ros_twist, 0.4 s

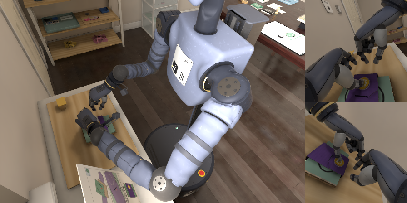R 463 -138 75, 21 2 -98, 97 10 21, 4, tips 15 33 125, 15 60 125, 6 44 74, -10 40 66, -21 39 59. L 503 -105 67, -5 -56 -83, -46 75 -48, 31, tips 12 -13 124, 15 -74 125, 6 -43 75, -10 -40 67, -21 -39 60. Base. Camera 444 496 821, -26 -60 -76, -93 36 3

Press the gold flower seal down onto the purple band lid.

right_twist: {linear: {x: 0.000, y: 0.000, z: 0.000}, angular: {x: 0.00, y: 0.00, z: 0.00}}
right_gripper: {position: 0.004}
right_thumb: {thumb_x: 0.000, thumb_y: 0.000, thumb_z: 0.000}
right_index: {index_x: 0.000, index_y: 0.000, index_z: 0.000}
right_middle: {middle_x: 0.000, middle_y: 0.000, middle_z: 0.000}
right_ring: {ring_x: 0.000, ring_y: 0.000, ring_z: 0.000}
right_little: {little_x: 0.000, little_y: 0.000, little_z: 0.000}
left_twist: {linear: {x: 0.000, y: -0.002, z: -0.007}, angular: {x: 0.00, y: 0.00, z: 0.00}}
left_gripper: {position: 0.029}
left_thumb: {thumb_x: 0.003, thumb_y: -0.010, thumb_z: 0.002}
left_index: {index_x: 0.000, index_y: 0.000, index_z: 0.000}
left_middle: {middle_x: 0.000, middle_y: 0.000, middle_z: 0.000}
left_ring: {ring_x: 0.000, ring_y: 0.000, ring_z: 0.000}
left_little: {little_x: 0.000, little_y: 0.000, little_z: 0.000}
cmd_vel: {linear: {x: 0.000, y: 0.000}, angular: {z: 0.000}}
